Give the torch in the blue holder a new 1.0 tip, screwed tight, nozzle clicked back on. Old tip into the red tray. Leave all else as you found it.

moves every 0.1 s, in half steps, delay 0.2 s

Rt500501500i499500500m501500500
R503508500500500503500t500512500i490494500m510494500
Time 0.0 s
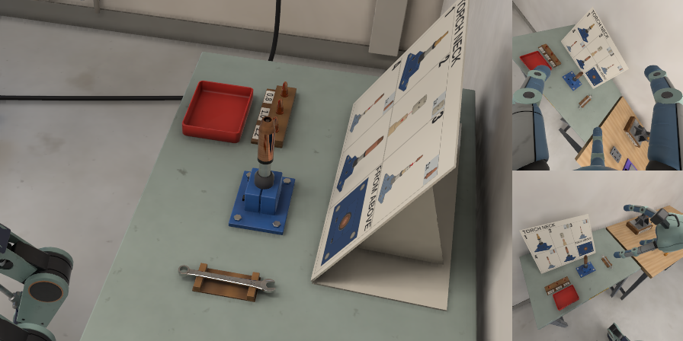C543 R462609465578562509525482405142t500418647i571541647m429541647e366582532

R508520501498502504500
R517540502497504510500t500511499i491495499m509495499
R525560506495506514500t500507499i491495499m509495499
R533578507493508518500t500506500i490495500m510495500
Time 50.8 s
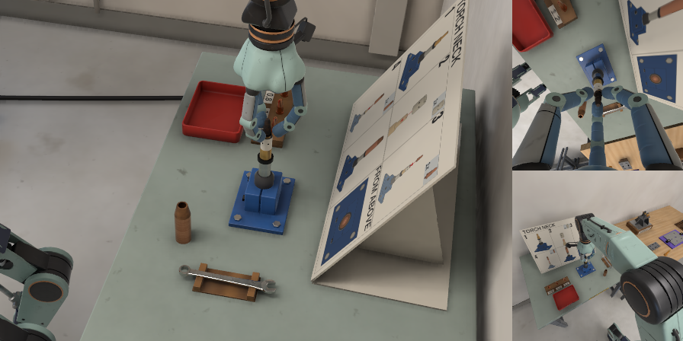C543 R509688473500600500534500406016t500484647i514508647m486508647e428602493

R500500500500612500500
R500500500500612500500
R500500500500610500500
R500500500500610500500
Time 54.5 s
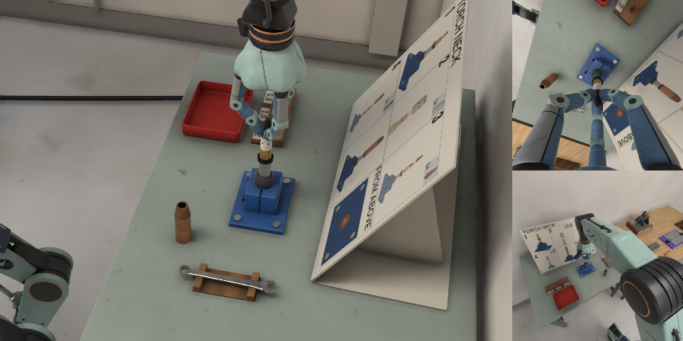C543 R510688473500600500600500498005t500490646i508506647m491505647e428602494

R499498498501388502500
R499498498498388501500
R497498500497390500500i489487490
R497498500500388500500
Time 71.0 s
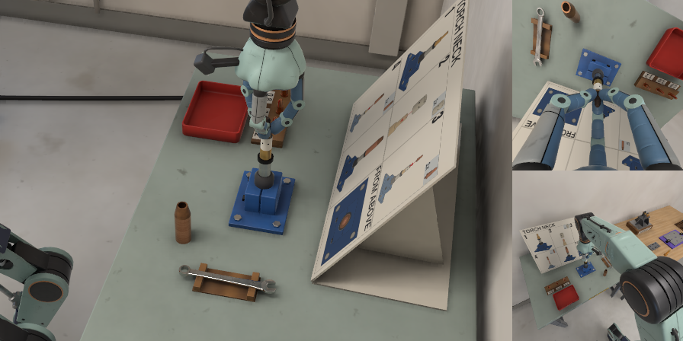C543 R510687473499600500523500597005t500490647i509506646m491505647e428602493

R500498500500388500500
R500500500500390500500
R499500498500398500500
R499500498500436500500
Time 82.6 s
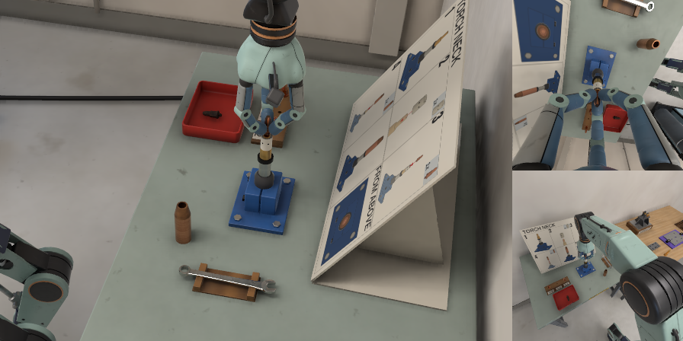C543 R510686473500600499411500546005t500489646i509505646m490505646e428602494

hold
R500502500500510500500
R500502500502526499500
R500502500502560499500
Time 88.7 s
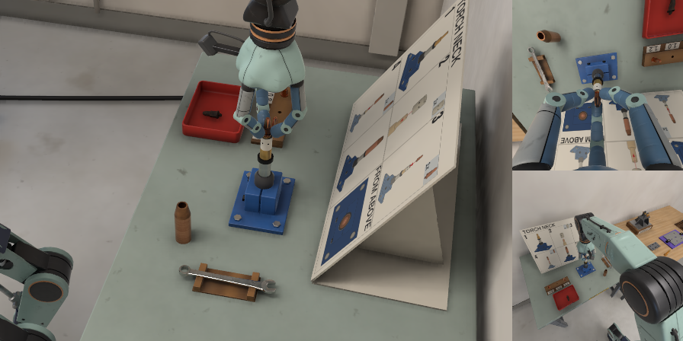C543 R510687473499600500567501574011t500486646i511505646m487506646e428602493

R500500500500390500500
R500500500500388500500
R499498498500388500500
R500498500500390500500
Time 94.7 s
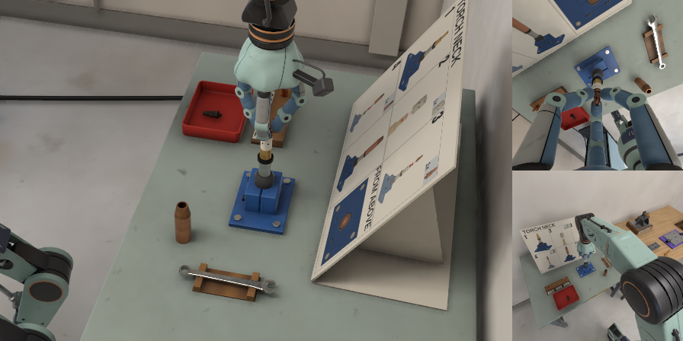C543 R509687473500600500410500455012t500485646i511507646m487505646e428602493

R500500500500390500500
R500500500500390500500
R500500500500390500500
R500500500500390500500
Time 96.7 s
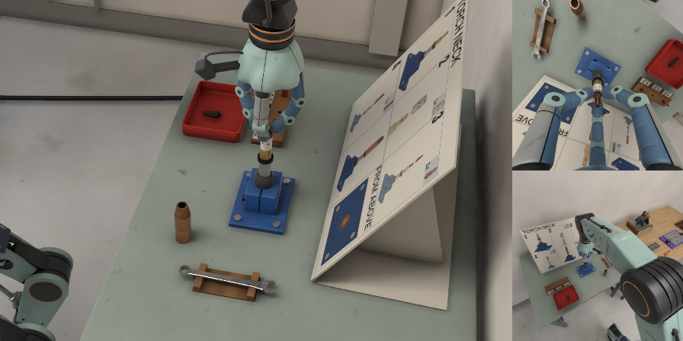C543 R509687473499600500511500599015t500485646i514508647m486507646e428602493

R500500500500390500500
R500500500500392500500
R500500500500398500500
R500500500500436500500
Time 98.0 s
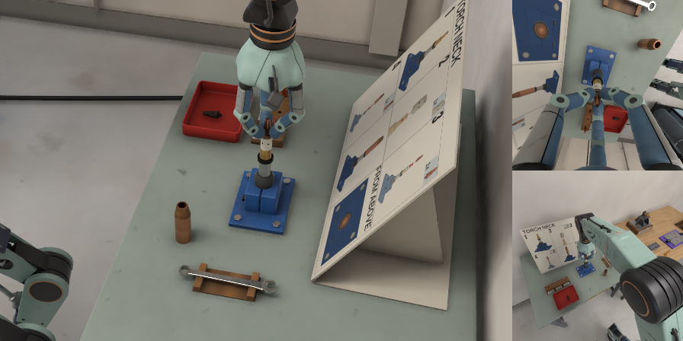C543 R510687473499600500411500545008t500488648i510506648m489506647e428602493

Rt500513494i486492491m513492491
Rt500513493i486492490m514492491
R500498500500508500500t500512494i486492491m513492492
R498498501500546500500
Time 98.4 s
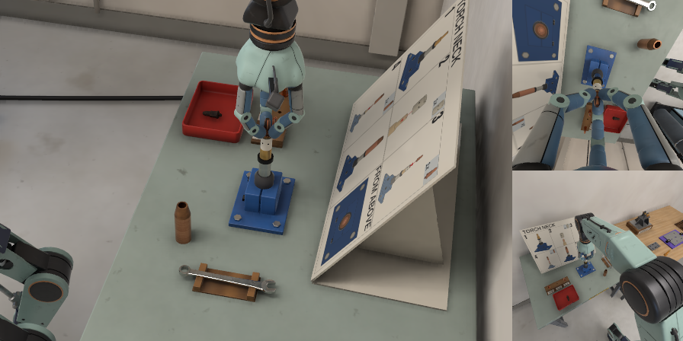C543 R510687473499600500411499545005t500489647i509505647m491505646e428602493

R498498501500588500500i487492492
R500498500500608500500
R500498500500612500500
R500498500500612500500
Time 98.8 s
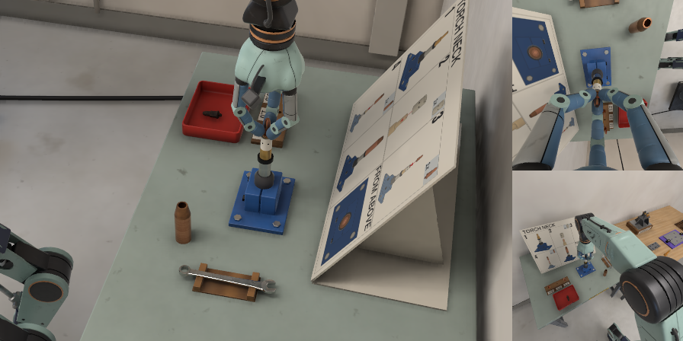C543 R510688473499600500438500578005t500489647i508505646m490505646e428602493

R500498500500610500500
R500498500500612500500
R500498500500612500500
R500498500500610500500
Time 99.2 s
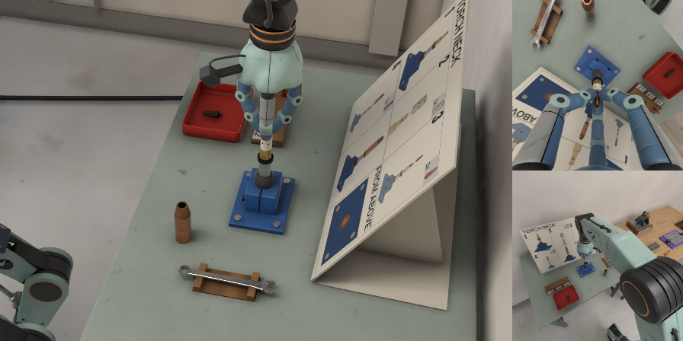C543 R510688473500600500517500599005t500489647i508505646m491505646e428602493

R499498498500612500500
R499498498500612500500i488491492
R499500498500612500500
R499500498500612500500
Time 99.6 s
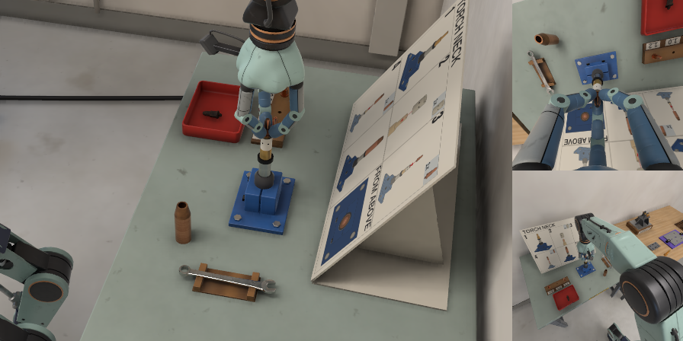C543 R510688473500600500584500554005t500489646i508506647m491506646e428602493

R499498498500610500500
R497498500500610500500
R497500500500612500500
R497500500500612500500
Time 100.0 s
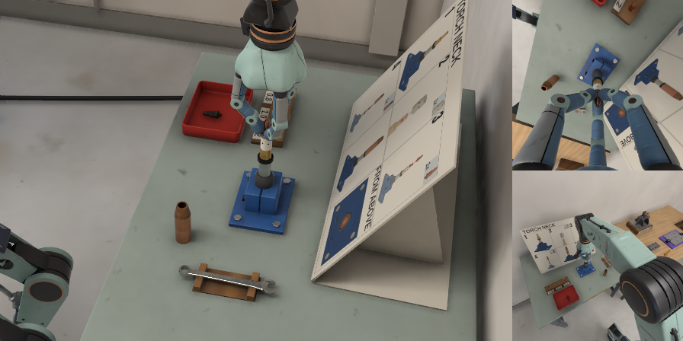C543 R510688473500600500597500474005t500489647i509505647m491506646e428602493

R497498500500610500500t500510495i487490491
R497498500500612500500
R497498500500612500500
R497498500500612500500
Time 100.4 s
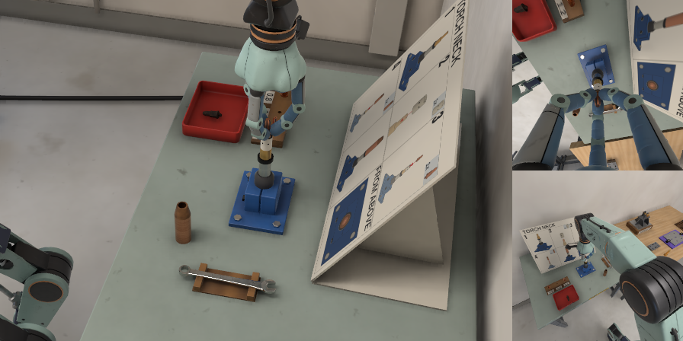C543 R510688473500600500546500411005t500489647i509505647m491506646e428602494

R497500500500610500500
R498500501500612500500
R498498501500612500500
R498498501500610500500
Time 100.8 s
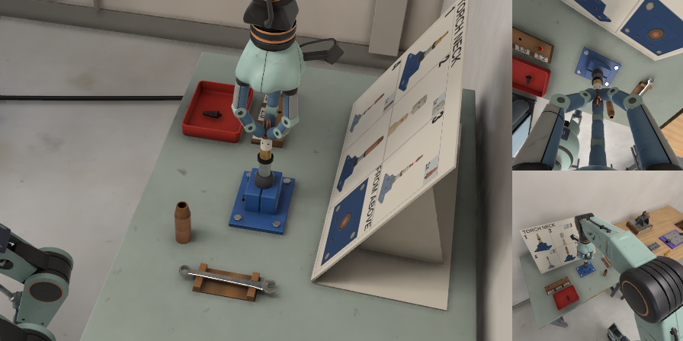C543 R510688473499600500464500407005t500489647i509505647m491505646e428602493

R498498501500610500500
R498498501500612500500
R498500501500604500500
R498500501500564500500
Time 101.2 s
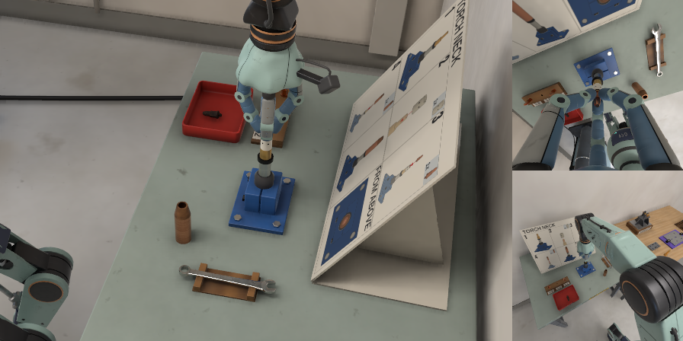C543 R510688473499600500407500464005t500489647i509505647m491505646e428602493

R498498501500524500500
hold
hold
Rt500506497i493496496m507497496
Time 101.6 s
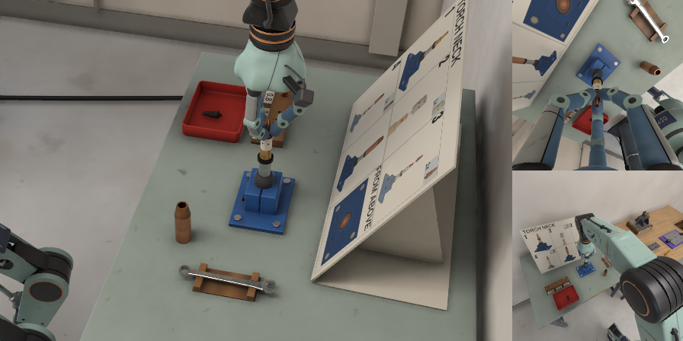C543 R510688473500600500400500502005t500489647i509505646m491505646e428602493

R500498500500496500500t500501500i499500500m501500500
R500498500500494500500t500498500i502501500m498501500
R500500500500486500500t500496500i504502500m496502500
R500500500500450500500t500496499
R500500500500410500500
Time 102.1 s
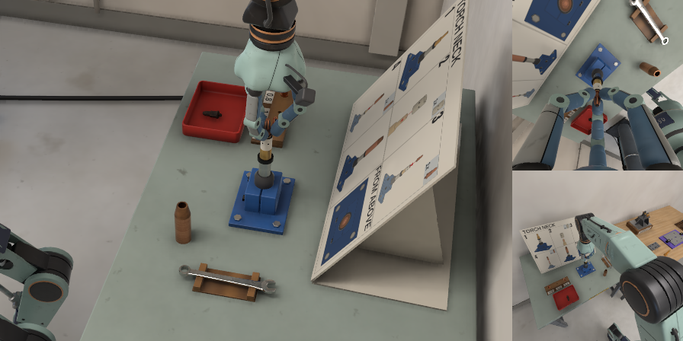C543 R510688473500600500400500499009t500487647i511506647m489506647e428602493

R500500500500394500500
R500500500500392500500i501501500
R500500500500390500500
R500500500500390500500
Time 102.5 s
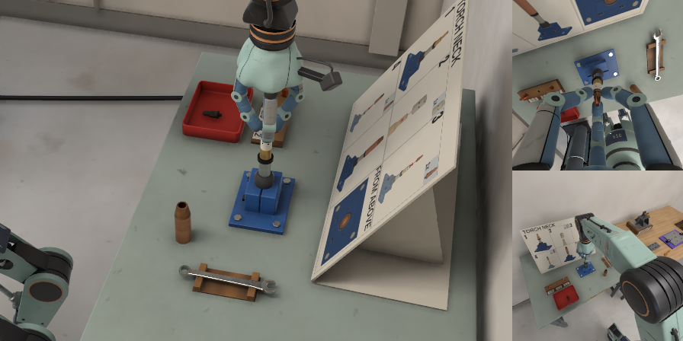C543 R510688473499600500421500438015t500484646i513507647m487507647e428602493

R500500500500390500500
R500500500500388500500
R500500500500388500500
R500500500500390500500
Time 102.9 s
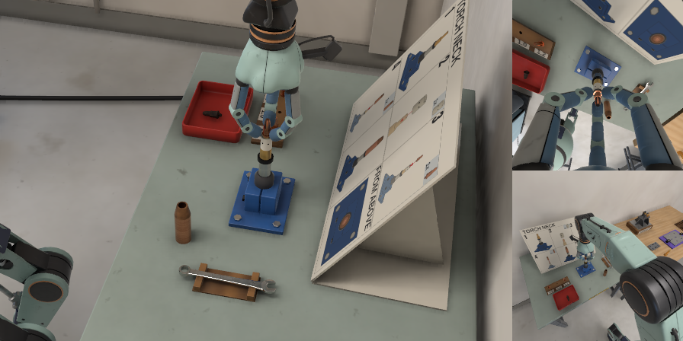C543 R510688473499600500492500400016t500483646i514508647m487508647e428602493

R500500500500392500500
R500500500500390500500
R500500500500388500500
R500500500500388500500
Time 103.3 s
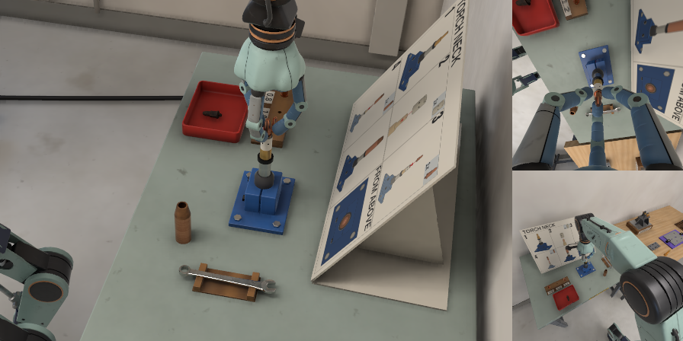C543 R510688473500600500567500426016t500483646i514508647m487508647e428602494

R500500500500390500500
R500500500500390500500
R500500500498390501500
R500500500498388501500
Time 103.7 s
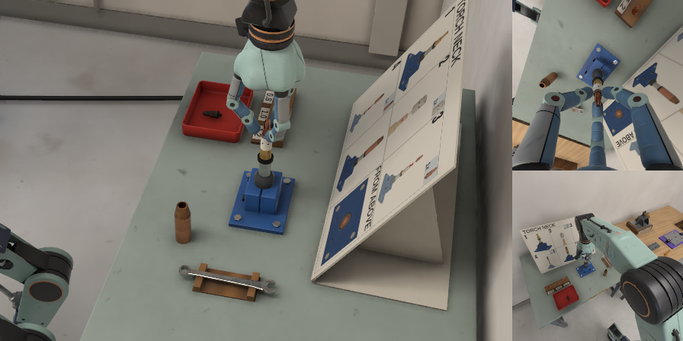C543 R510687473500600500600500500016t500483646i514508647m487507647e428602493

R500500500500388500500
R500500500500388500500
R500500500500390500500
R500500500498390501500
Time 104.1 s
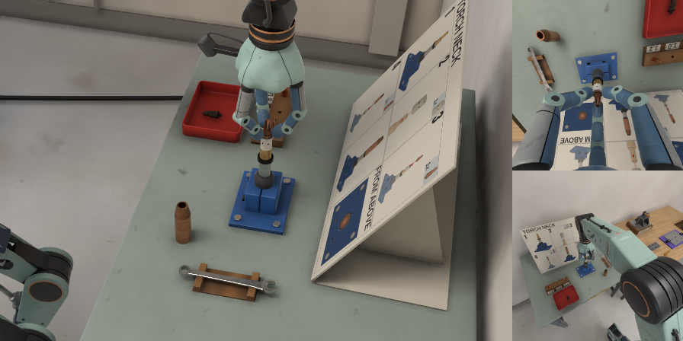C543 R510687473500600500567500574016t500483646i514508647m487507647e428602493

R500500500498390501500
R500500500500390500500
R500500500500388500500
R500500500500390500500
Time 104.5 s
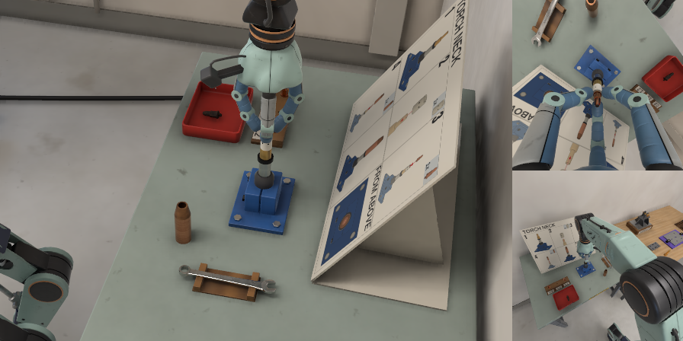C543 R510687473500600500491500600016t500483646i514508647m487507647e428602494

R500500500500388500500
R500500500500398500500
R500500500500436500500
R500500500500476500500
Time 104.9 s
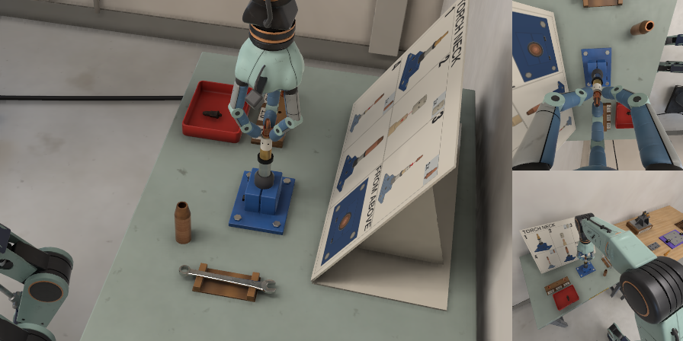C543 R510688473500600500421500561016t500483646i514508647m487507647e428602493

hold
hold
Rt500505500i495497500m504498500
hold
Rt500505500i495497500m504498500
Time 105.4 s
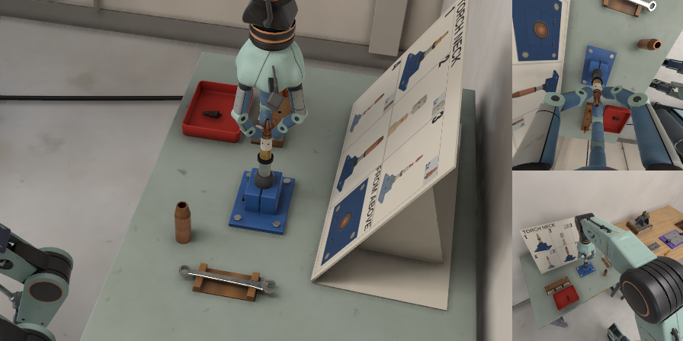C543 R509688473500600500410500545016t500484646i514508647m487507647e428602493

Rt500500499i495497500m501500500
Rt500503499i496498498m504498498
Rt500507497i491495495m509495495
Rt500509496i490494493m511494494
hold
R500500500500508500500m510494494
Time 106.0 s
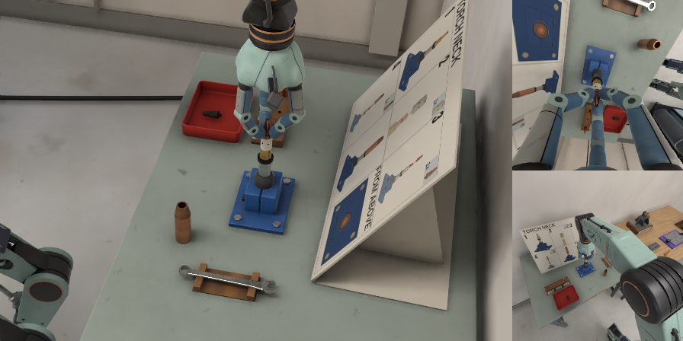C543 R509687473500600500411500545007t500487647i509505647m489506647e428602493

R500500500500546500500
R500500500500588500500
R500500500500608500500
R500500500500612500500t500508496i488496493m510491493
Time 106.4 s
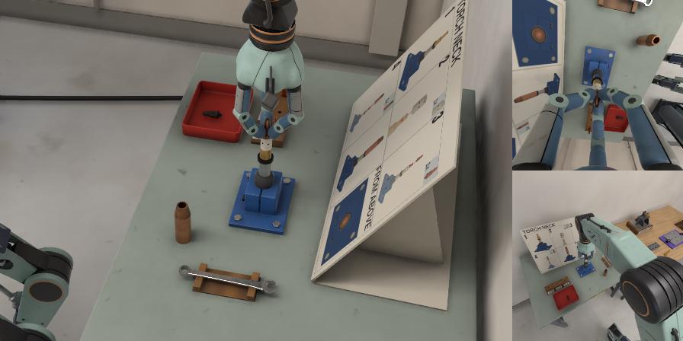C543 R509688473500600500418500557006t500488646i509505647m490506646e428602493

R500498500500610500500t500509495i486495492m510490492
R500498500500612500500t500510495m511489492
R500500500500610500500
R499498498500612500500i486496492
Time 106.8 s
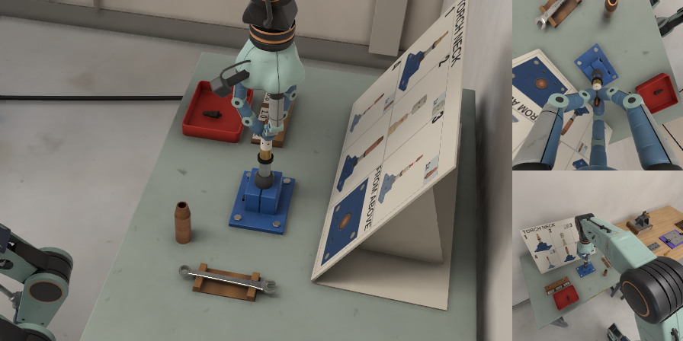C543 R510688473500600500486500599005t500489646i509503646m491507646e428602493

R499498498500612500500m510489493
R499498498500612500500
R499498498500612500500
R499498498500612500500t500509496i485495492m511488492
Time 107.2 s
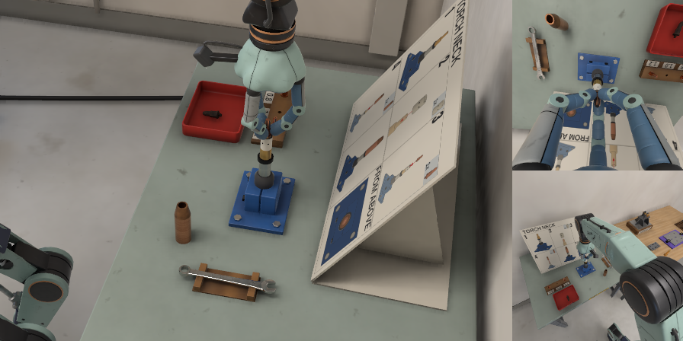C543 R510688473500600500564500577005t500489646i509504646m491507646e428602494

R499500498500610500500
R499500498500612500500
R499498498500612500500
R497498500500610500500i484496491m510487492
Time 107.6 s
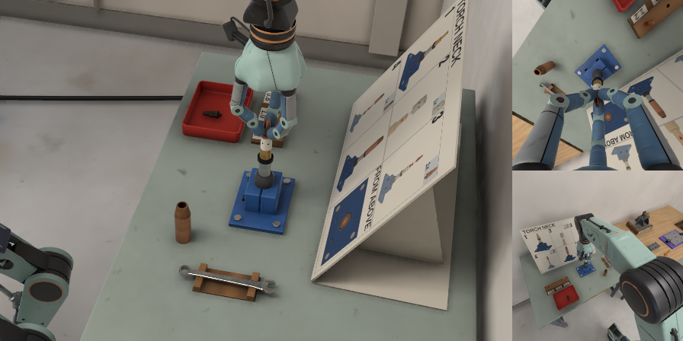C543 R510688473500600500600500505005t500490646i509504646m491507646e428602494

R497500500502612499500
R497500500502612499500
R497498500500612500500
R497498500500612500500
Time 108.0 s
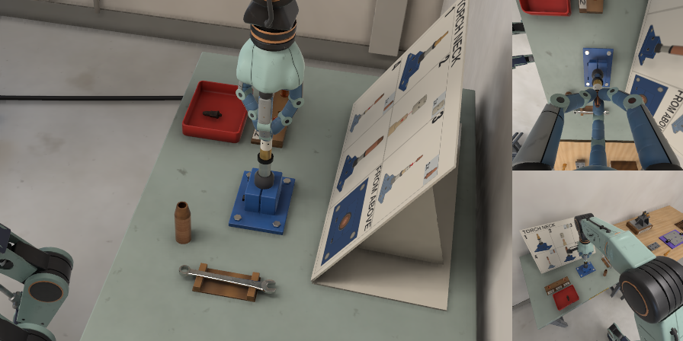C543 R510688473500600500571500430005t500490646i509505646m491506646e428602493

R497500500500610500500
R497500500500612500500
R497500500500612500500
R498500501500612500500
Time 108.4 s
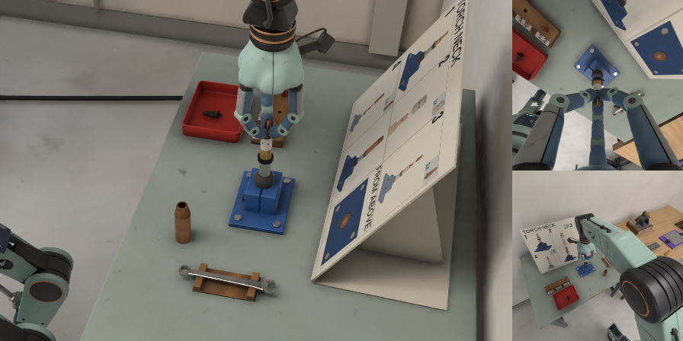C543 R510688473500600500496500400005t500489646i509505646m491506646e428602493

R498498501500612500500
R498498501500610500500
R498500501500612500500
R498500501500602500500
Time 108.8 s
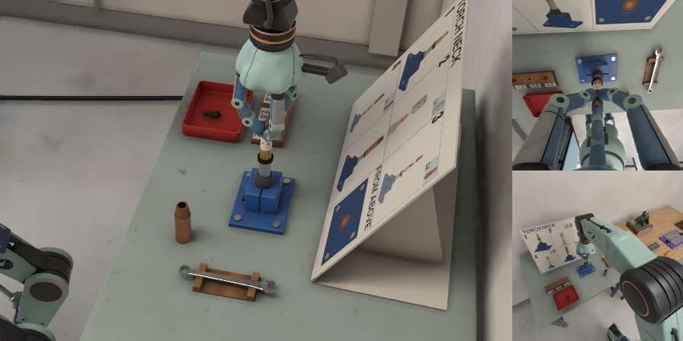C543 R510688473500600500423500436005t500489646i509505646m491505646e428602493

R498500501500564500500
R498498501500524500500
hold
hold
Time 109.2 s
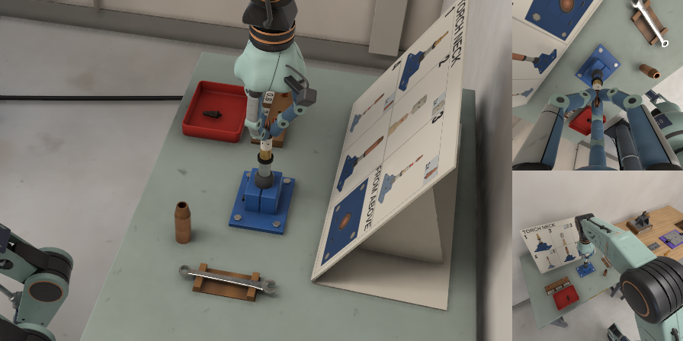C543 R510688473500600500400500500005t500489646i508505646m490505646e428602493

Rt500507496i489497494m508492494
R500500503500498500500t500503498i496499498m503497498
R500500503500494500500t500499500i501500500m499501500
R500500500500486500500t500497500i503501500m497502500
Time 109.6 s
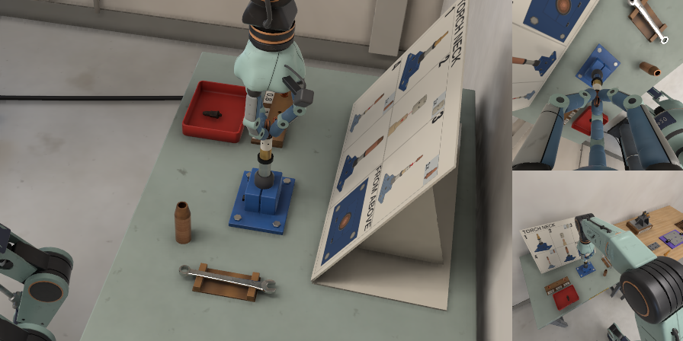C543 R509688473500600500400500502005t500489646i508505646m490505646e428602493

R500500500500450500500t500497500i503502500m497502500
R500500500500410500500
R500500500500394500500
R500500500500390500500
